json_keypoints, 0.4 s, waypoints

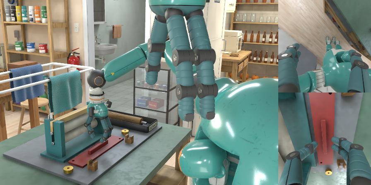R 312 -546 933, 0 0 -100, -71 70 0, 36, tips 0 -27 146, 12 26 146, -12 26 146. L 316 195 1326, 0 0 -100, 0 -100 0, 126, tips 0 75 145, 12 -74 147, -12 -74 147. Base. Camera 449 521 1416, -26 -93 -27, -96 27 1
{"right": {"points": [311.7, -546.6, 1053.4, 331.5, -566.0, 933.4, 291.7, -526.9, 933.5], "thumb": [0.0, -26.9, 145.5], "index": [11.5, 26.0, 146.4], "middle": [-11.5, 25.9, 146.4]}, "left": {"points": [316.1, 195.3, 1445.6, 316.4, 122.3, 1325.6, 316.2, 268.4, 1325.7], "thumb": [0.0, 75.1, 145.4], "index": [11.5, -74.1, 146.5], "middle": [-11.5, -74.1, 146.5]}, "base": [0.0, 0.0, 0.000]}

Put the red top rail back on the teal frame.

{"right": {"points": [311.2, -546.2, 1049.9, 331.1, -565.7, 929.9, 291.2, -526.5, 930.0], "thumb": [0.0, -26.4, 145.5], "index": [11.5, 26.1, 146.3], "middle": [-11.5, 26.0, 146.3]}, "left": {"points": [316.3, 195.4, 1445.4, 316.5, 122.4, 1325.4, 316.3, 268.5, 1325.5]}, "base": [0.3, 0.4, 0.001]}
